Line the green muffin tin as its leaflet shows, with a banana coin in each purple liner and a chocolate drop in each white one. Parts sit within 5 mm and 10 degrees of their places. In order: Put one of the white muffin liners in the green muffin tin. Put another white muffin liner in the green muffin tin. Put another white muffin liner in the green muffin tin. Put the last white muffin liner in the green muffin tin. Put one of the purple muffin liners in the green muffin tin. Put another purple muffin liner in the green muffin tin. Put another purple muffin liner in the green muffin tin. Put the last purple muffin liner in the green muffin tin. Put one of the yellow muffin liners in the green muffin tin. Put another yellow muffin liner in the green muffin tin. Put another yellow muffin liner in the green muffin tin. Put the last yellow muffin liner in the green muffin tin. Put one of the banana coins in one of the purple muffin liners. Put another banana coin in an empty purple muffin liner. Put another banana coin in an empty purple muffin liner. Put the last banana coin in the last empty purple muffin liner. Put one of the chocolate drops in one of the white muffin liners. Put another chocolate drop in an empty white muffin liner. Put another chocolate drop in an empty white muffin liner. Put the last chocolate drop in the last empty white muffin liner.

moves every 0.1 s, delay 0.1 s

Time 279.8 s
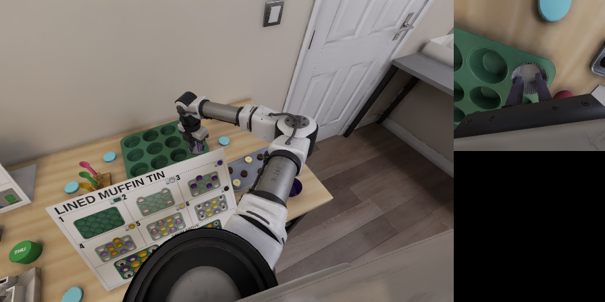C552 R463661381500600501584500446026e534586328 E484552

R508476494
R517473490
R524472485499501500500
R530472480
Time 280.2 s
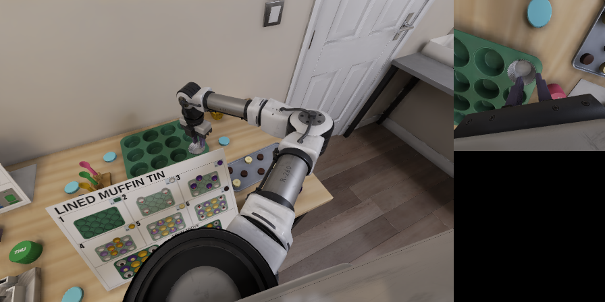C552 R470649376500600501584500446026e542579323 E484552

R534472476499502500500e532487474
R535471474500503500500
R534471473500503500500
R533471472499504500500
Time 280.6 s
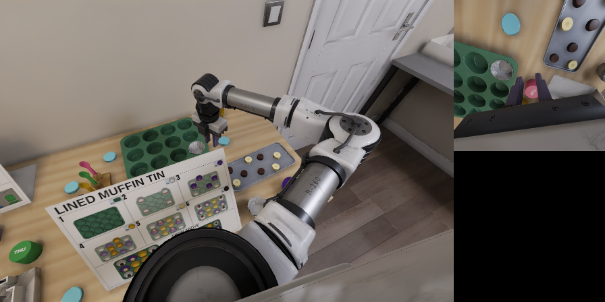C552 R484637365500600501582501443026e556572310 E484552

R531471471499504500500
R530472470499504500500
R531473468499505500500
R531479465500505500500
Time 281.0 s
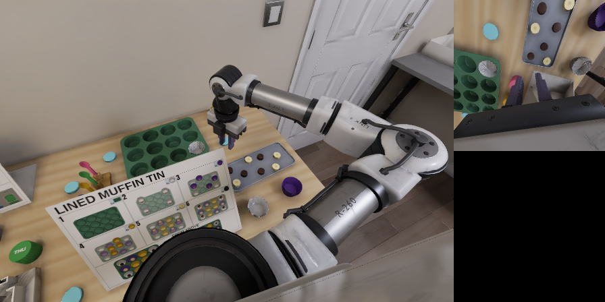C552 R498624352500600500578501437026e567566294 E484552

R531486463500505500500
R530499461499504500500
R528512460499504500500
R524525464499503500500
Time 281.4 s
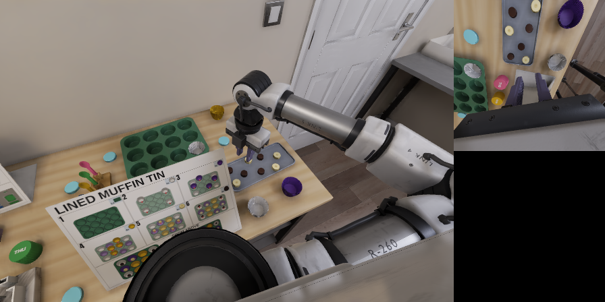C552 R511623335499600501574501432026e576566272 E484552

R520533468499503499500
R516540473e508523466
R513543477500501500500
R510541480
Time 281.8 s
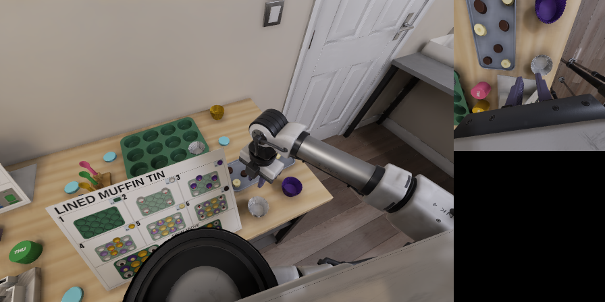C552 R518640323500600500572500430026e579575256 E484552

R509536482
R506527487
R504519492
R502512495
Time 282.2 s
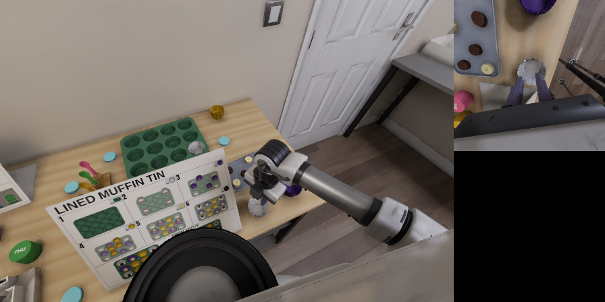C552 R521651317500600500572500430026e579580250 E484552

R501507497
R501503499
hold
hold
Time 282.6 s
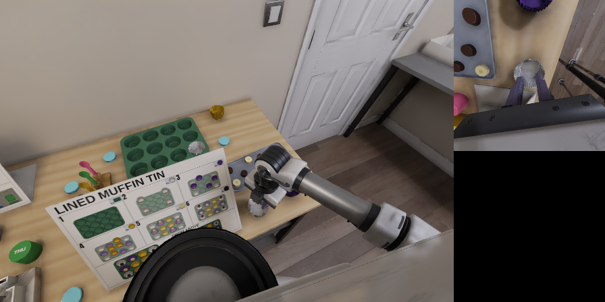C552 R521654316500600500572500430026e579581248 E484552

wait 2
R499507500
R499515499
R499516499
R500513500e499510501
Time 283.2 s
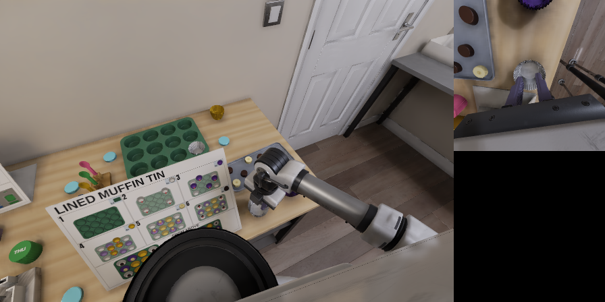C552 R521657316500600500572500430026e579583249 E484552

R500510500
R500506500500501500510
R500503500
hold
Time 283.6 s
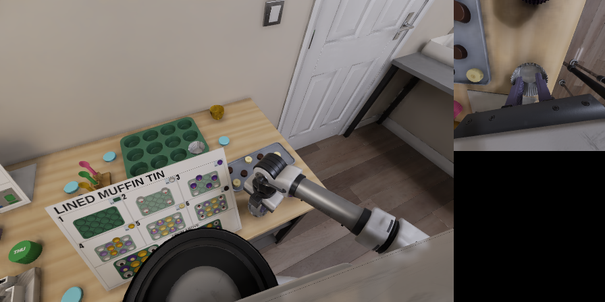C552 R521662316500600500571500430026e579585249 E484552

hold
hold
hold
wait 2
R500493500
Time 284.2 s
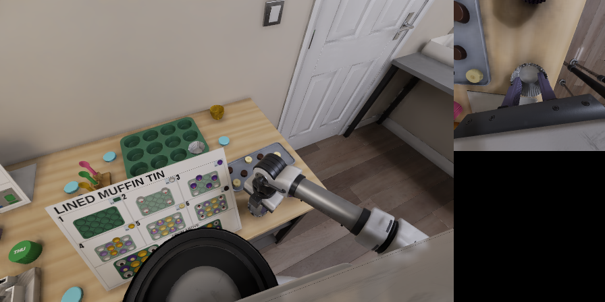C552 R521662316500600500571500430035e579586249 E484552

R500485500
R500478500
R499473502
R497468509500499500500e500486510
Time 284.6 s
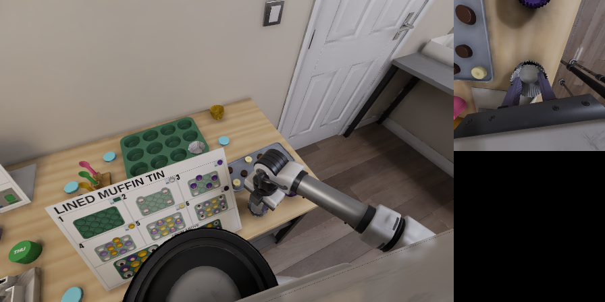C552 R521654316500600500571500430034e579580249 E484552

R494465517e499487519
R490463525500498500500
R488463531500498500500
R486464534499497500500
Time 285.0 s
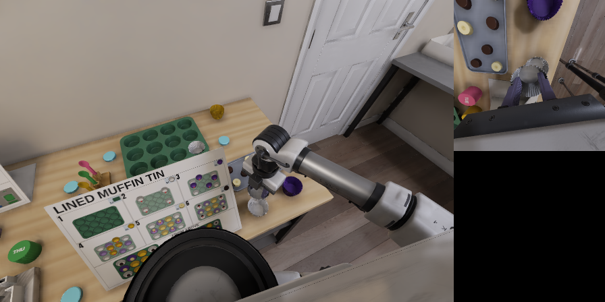C552 R518638324500600500573500431034e578573260 E484552

R485464534500495500500
R484466535500493500500
R482471537500493500500
R479483541500491500500
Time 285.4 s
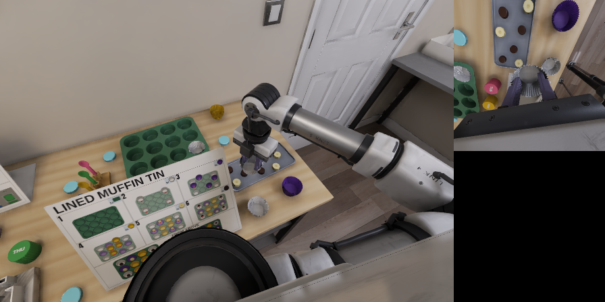C552 R511623340500600499578500437035e574565279 E484552

R477495543501488500500
R475505543501487500500
R474511543500486500500
R473514543500485500500
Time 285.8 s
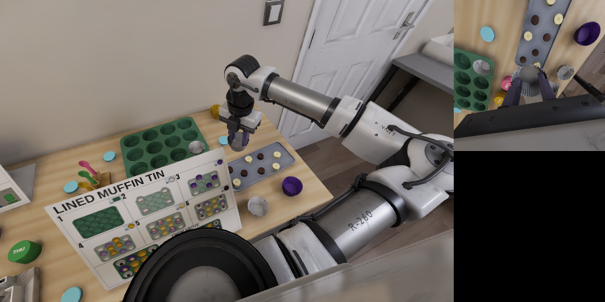C552 R501621358500600500588500452035e564566299 E484552

R472514542501485500500
R470514540501485500500
R469514539501485501500
R468515539501485500500
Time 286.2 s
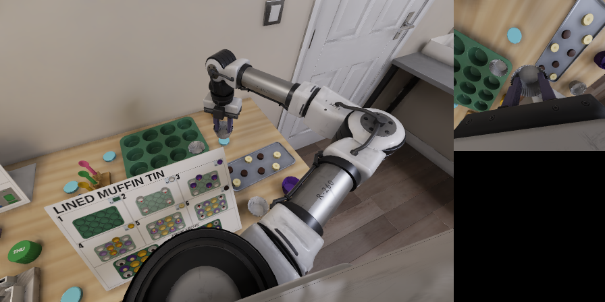C552 R490627374500600499595500470035e554569312 E484552

R468515539501485500500
R466514537501486500500
R466514536501487500500
R465514535501488500500
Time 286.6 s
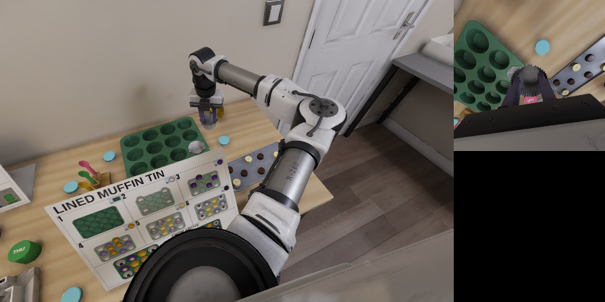C552 R474633393500600499600500494035e533573329 E484552

R464515535501490500500
R462515534501492500500
R462515532501493500500
R467514527501495500500
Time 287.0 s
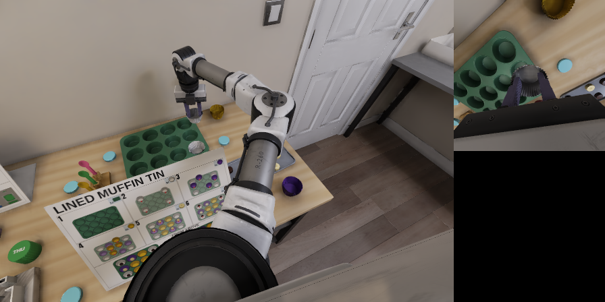C552 R460639406500600499600500507035e516576336 E484552

R472513523501497500500
R480512517
R487511511
hold
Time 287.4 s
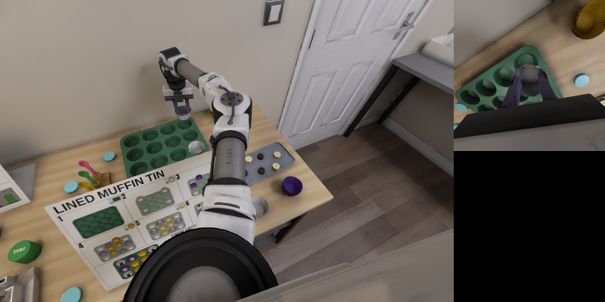C552 R447645416500600499599500513035e494581340 E484552

R499502502
hold
hold
hold
Re499494501
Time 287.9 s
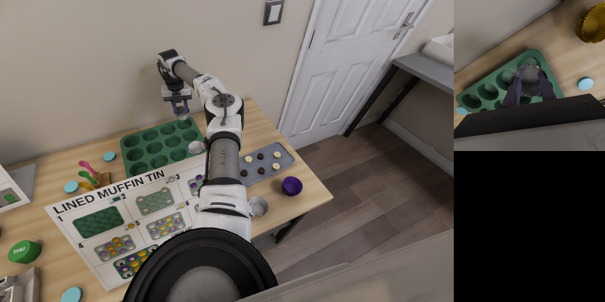C552 R446646417500600500599500513035e493581340 E484552

Re499486501
Re497482500
Re496484500
Re495483499
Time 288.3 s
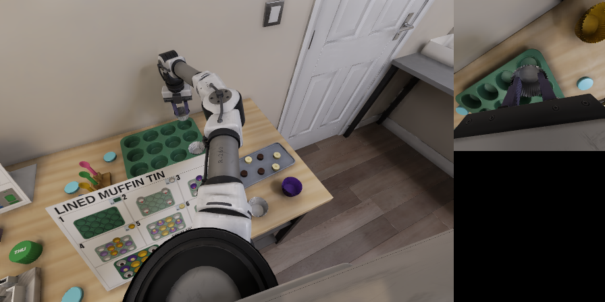C552 R446646417500600500599500513035e492577340 E484552

Re494483499
Re493485499
R500500500e492486499
Re495491499
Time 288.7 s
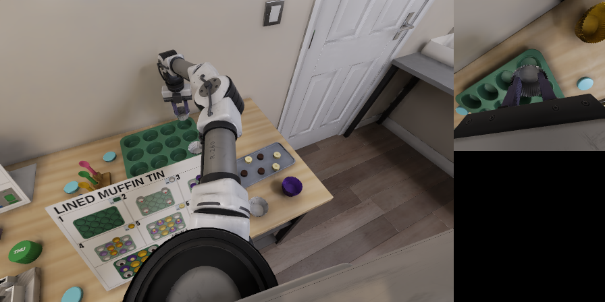C552 R446646417500600500599500513035e490570340 E484552

hold
hold
hold
R500505499500499500500
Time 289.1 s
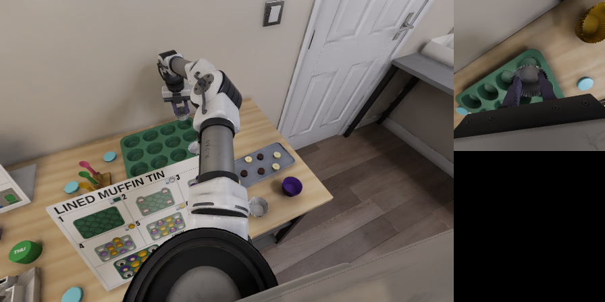C552 R446646417500600500599500513035e488567340 E484552

R499510499
R499512499
R499512499
R499510499
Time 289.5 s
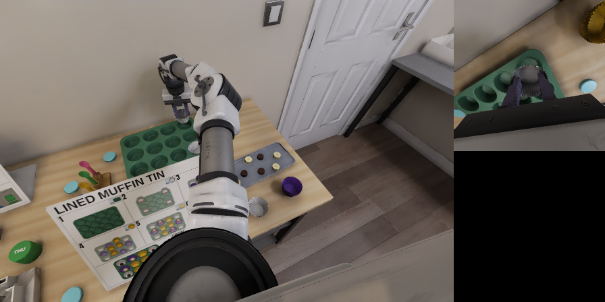C552 R446651417500600500599500514035e488570340 E484552

R499506500
R500502500
hold
hold
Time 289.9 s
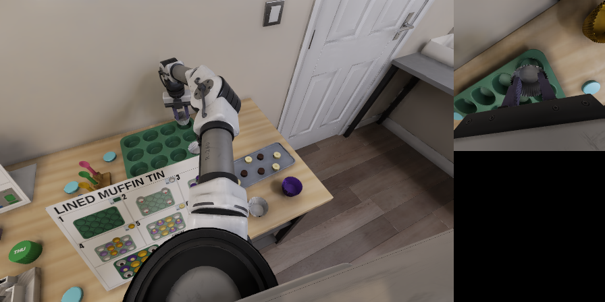C552 R446653416500600500599500514035e488571340 E484552

hold
hold
R500506500
R501513500499500500500
R501519500
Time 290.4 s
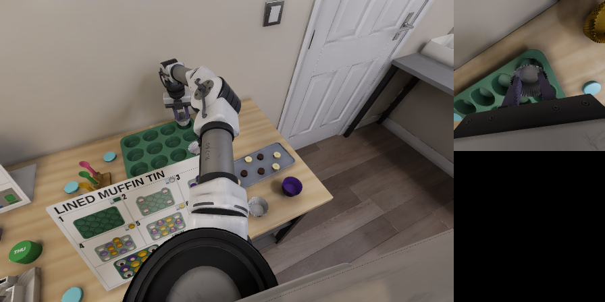C552 R446654417500600500599500514035e488571340 E484552

R500521499
R500517500
R500513500
R500509500
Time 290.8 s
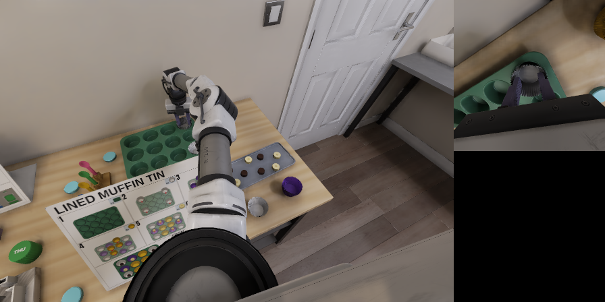C552 R446662416500600499599500514035e486577340 E484552

R500506500
hold
hold
R500500500500500500490
R500500500500500500490
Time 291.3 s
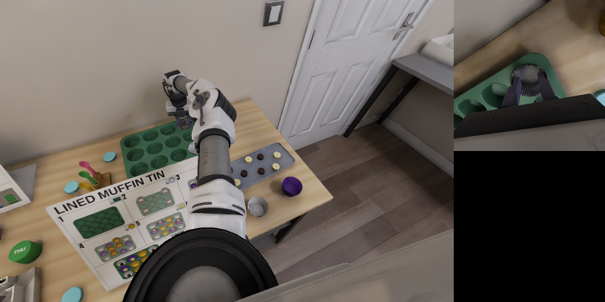C552 R446664416500600499599500514035e486579340 E484552

R500501500500500500490
hold
hold
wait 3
R500493500
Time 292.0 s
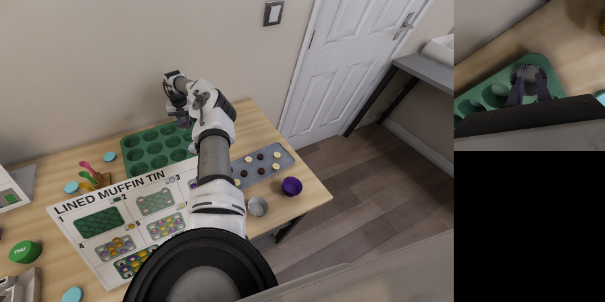C552 R446665416500600499599500514025e486579340 E484552

R501485499
R505479497
R510477493
R518477487500501500500
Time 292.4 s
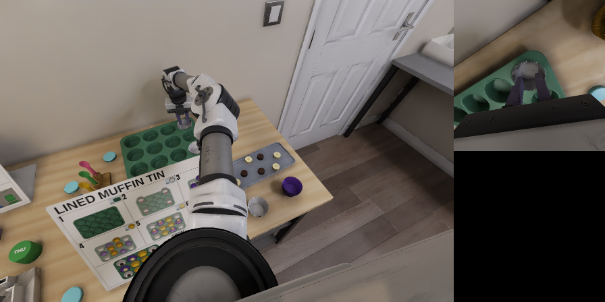C552 R447659416500600499599500514025e488575340 E484552

R527479480500502500500
R534481474500504500500
R537482470499506500500e549472485
R537481469499508500500e550477481
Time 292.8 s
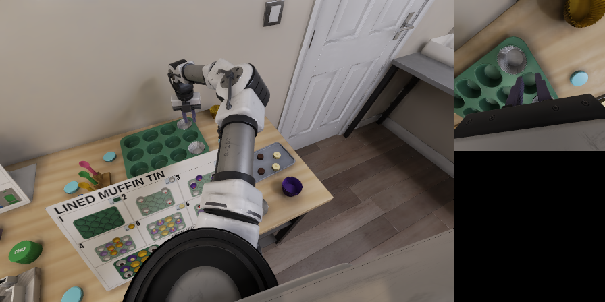C552 R459649406500600500600500509025e510558335 E484552

R536481468499509500500e549481478
R536481467499510500500e546483476
R535482466499512500500e545486473
R533482465499513500500e546495472
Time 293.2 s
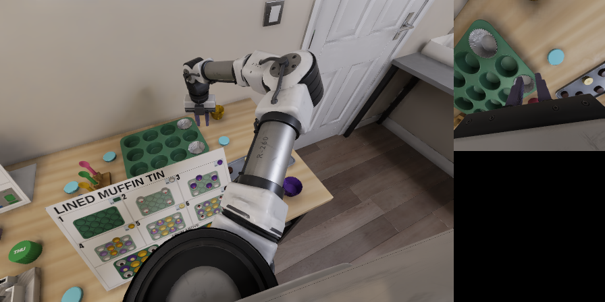C552 R475640392500600500600500495025e531550325 E484552

R533481464500514500500e545498469
R532481464500515500500e543501467
R531482463499515500500e540504466
R530482462499515500500e536502464
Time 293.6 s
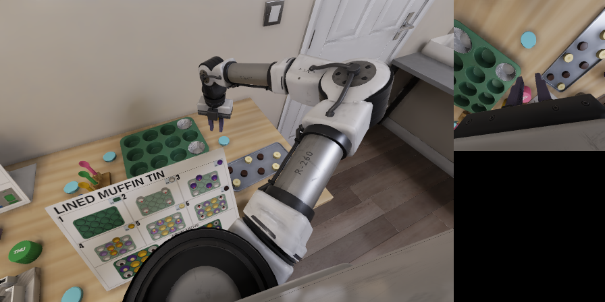C552 R489632376500600500597500474025e550550310 E484552

R529482462499515500500e533502462
R527481461499514500500e531503460
R526482460499514500500e527499458
R526486458499514499500e526505457
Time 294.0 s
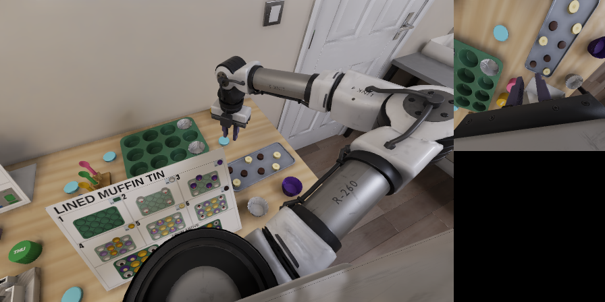C552 R499625361500600500590500456025e561550297 E484552

R525492457499513499500e525508455
R523506459499511500500e520506457
R521520462499509500500
R518531465500507500500
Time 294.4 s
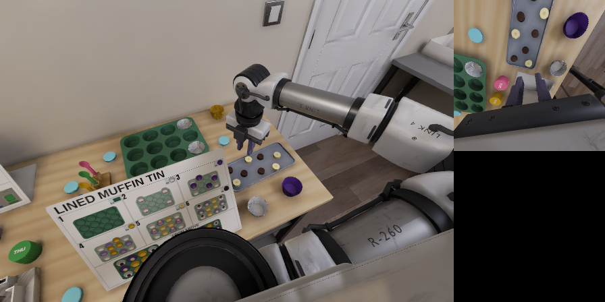C552 R511623341500600500579500438025e572553274 E484552

R515537468500506500500
R513539469499505500500
R512539471499503500500
R511537474500502500500
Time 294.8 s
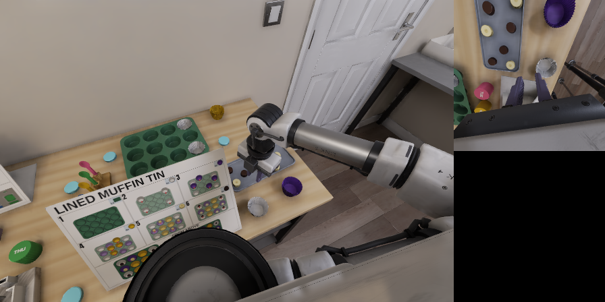C552 R517639326500600499573499432025e577560261 E484552

R509532477
R507525483500501500500
R505518488
R502511493
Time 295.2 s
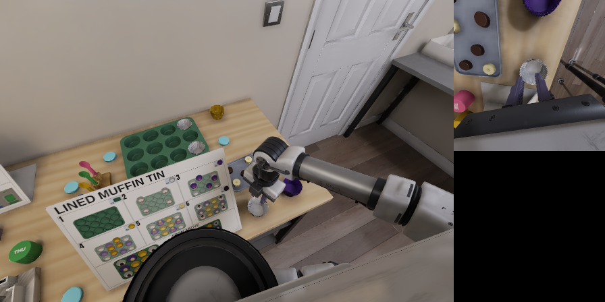C552 R521652317500600500572500431025e578565254 E484552

R501506497
R501503499
hold
hold
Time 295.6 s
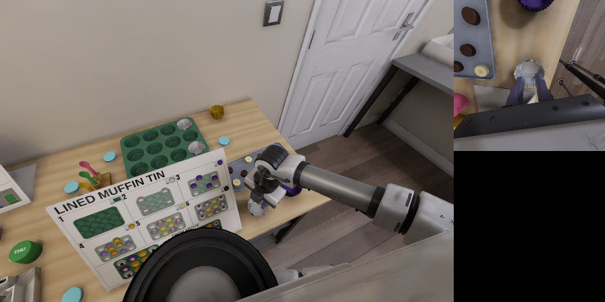C552 R521655316500600500572500431025e578565254 E484552

hold
hold
R499508499
R499515499
R499517500
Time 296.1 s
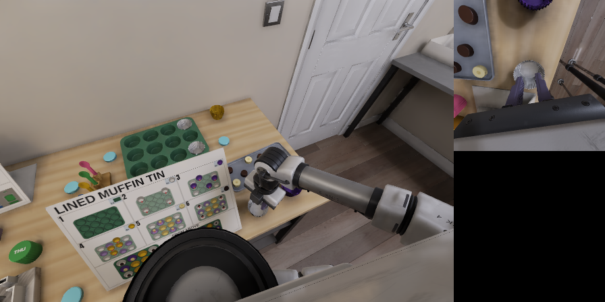C552 R521657316500600499572499431025e578566254 E484552

R499514500
R499510500
R500506500500500500511
R500503500
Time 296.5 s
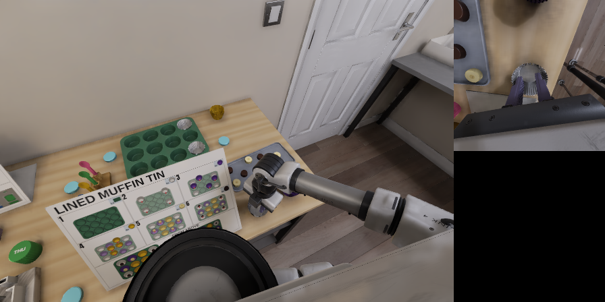C552 R521663316500600499572500431025e579570256 E484552

hold
hold
hold
hold
R500493500
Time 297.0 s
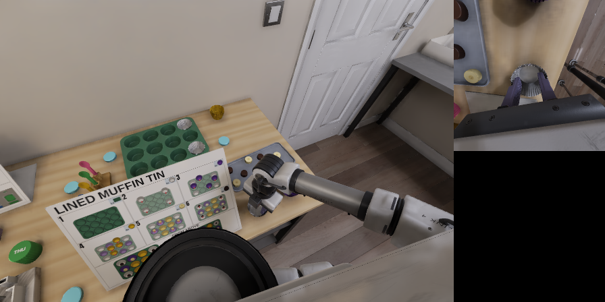C552 R521663316500600500572500431035e579570256 E484552

R500484500
R500476500e499487493
R500472502e498486494
R498467511
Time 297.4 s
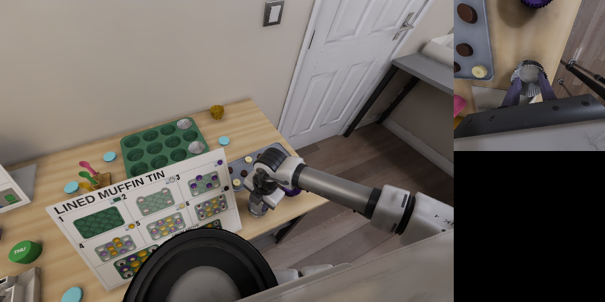C552 R521653316500600500572500431035e578565254 E484552

R496463519
R493461528
R491461534500499500500
R489462537500498500500
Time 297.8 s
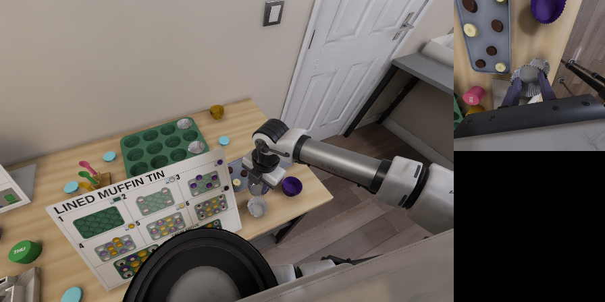C552 R518636327500600500572500431035e576556262 E484552

R488463538500498500500
R486466540500497500500
R484472543501496500500
R481485546501495500500
